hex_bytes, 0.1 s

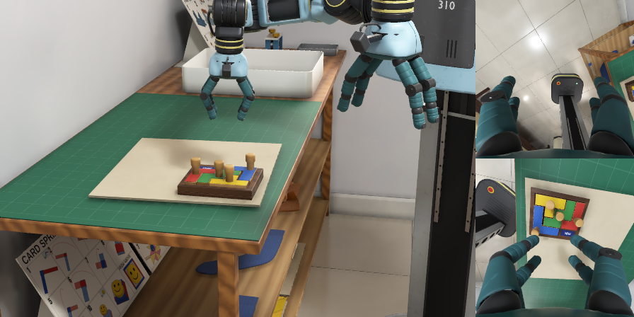R -29 446 1521, -5 100 5, -100 -5 3, 45, tips 18 -30 131, 19 31 131, -19 30 131, -19 -30 131. L 218 304 1038, 0 100 0, -72 0 69, 112, tips 19 66 131, 19 -66 131, -19 -66 131, -19 66 131. Base. Camera 624, 0 34 94, 100 1 0

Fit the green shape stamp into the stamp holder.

80080080080080080099F800800800800800800800800800800800800800800800800800800000800800800800800800800800800800800800800800800
